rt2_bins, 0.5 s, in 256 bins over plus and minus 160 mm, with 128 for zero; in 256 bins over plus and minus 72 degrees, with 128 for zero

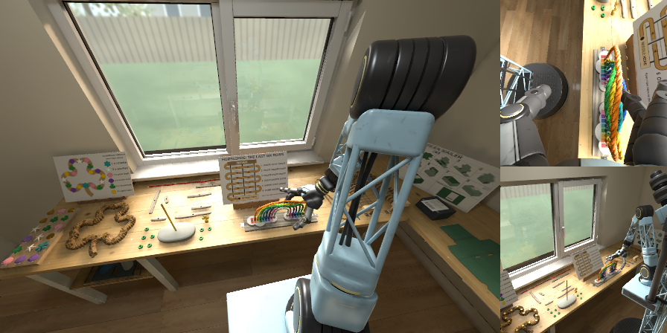R 450 -97 217, 4 57 -82, 100 -5 1, 120, tips 0 -72 176, 30 125 157, 0 71 178, -30 125 157. Base. Camera 23 187 906, 75 -14 -65, -19 -98 0

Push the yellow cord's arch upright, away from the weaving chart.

0 135 128 129 128 128 128 55 128 128 128 128 128 128 128 128 128 128 128 128 128 128 128
